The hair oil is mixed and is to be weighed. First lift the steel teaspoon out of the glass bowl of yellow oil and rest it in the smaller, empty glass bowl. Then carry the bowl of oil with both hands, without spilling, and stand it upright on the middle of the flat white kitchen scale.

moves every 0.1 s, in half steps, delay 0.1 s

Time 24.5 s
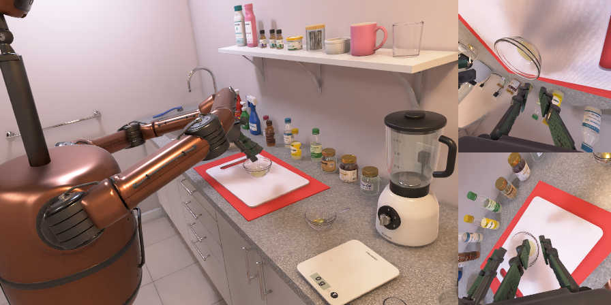C523 R508635565550585518485529405026e477576467 L515646604575559470515529594026e377614608

hold
hold
R499510502 L499504498
R500524506 L499512496
R503548513 L498524491
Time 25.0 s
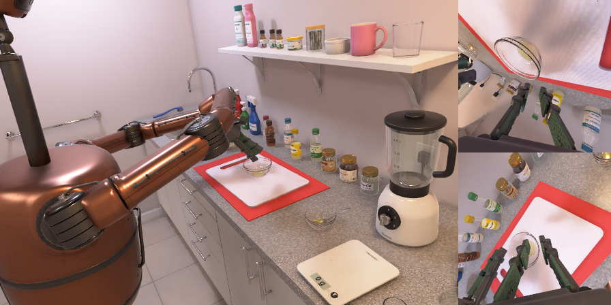C523 R508636566550585518485529405026e476576467 L515646604575559470515529594026e377614608

R503564519 L499534489
R503572519 L497538487e496514499
R503570519 L497538487e496512499
R502560517 L497532489
R500550515 L498524491
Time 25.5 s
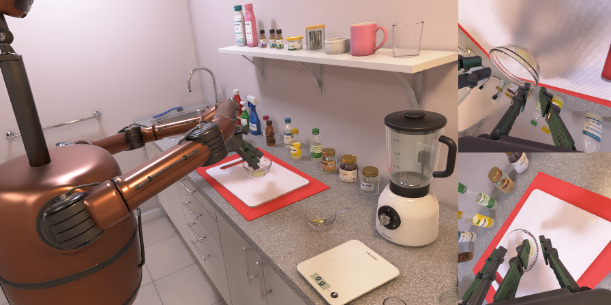C523 R509649569550585518485529405026e474584472 L514653602575559470515529594026e376617608

R501536511 L500518494
R500522506501500498474 L499512496500500500474
R501510502
L499500498
hold
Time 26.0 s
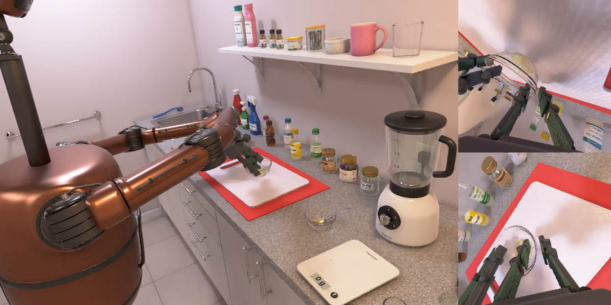C523 R509656571551584518485529405018e473587473 L514657601575559470515529594015e376618608

hold
hold
hold
hold
R496498501502498501500
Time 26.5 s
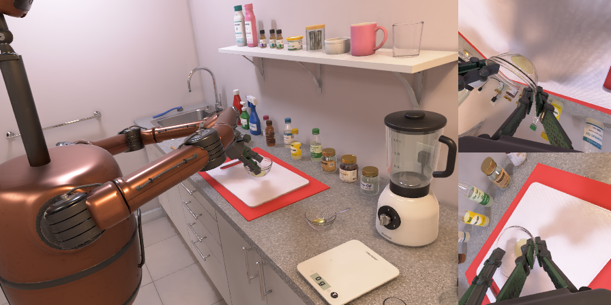C523 R509656571551584517484529405006e473587474 L514657601575559470515529594006e375618608

hold
hold
hold
R498492501 L501492498
R498484501 L501486498
